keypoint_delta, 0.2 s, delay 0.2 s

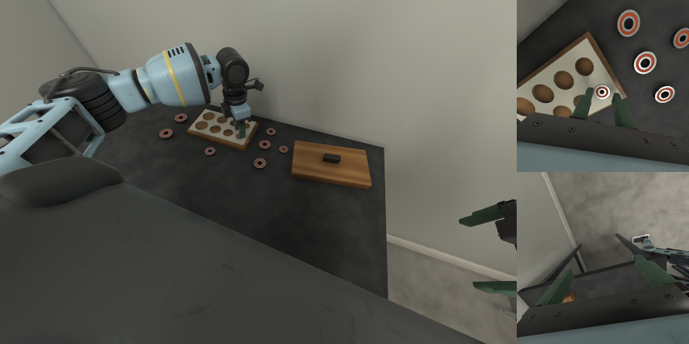R 407 348 49, 0 100 -1, -39 -1 -92, 110. L -64 427 448, 0 100 0, 42 -1 -91, 35. Base. Head 23 57. Camera 1258, 0 84 54, 100 0 0

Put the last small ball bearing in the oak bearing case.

L540494486503500496499500504 B500500500
